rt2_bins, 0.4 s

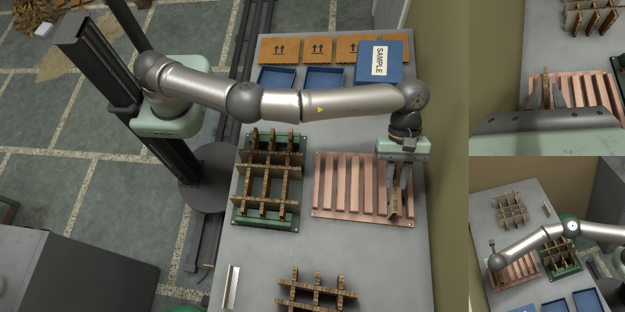R 740 -261 969, 1 -62 -79, -100 -3 0, 21. Camera 557 -599 1797, -26 41 -88, 96 17 -21

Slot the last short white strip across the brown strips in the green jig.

0 131 127 101 129 128 124 206
